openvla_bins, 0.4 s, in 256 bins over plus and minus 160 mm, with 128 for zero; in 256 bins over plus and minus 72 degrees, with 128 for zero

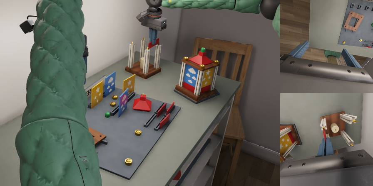R 61 -246 1552, -3 84 54, -79 -35 50, 2. L -174 -11 754, -8 87 48, 52 -37 77, 110. Base. Camera 709, 8 -87 -48

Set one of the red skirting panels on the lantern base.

126 134 130 128 128 128 0 128 128 128 128 128 128 255 128 128 128
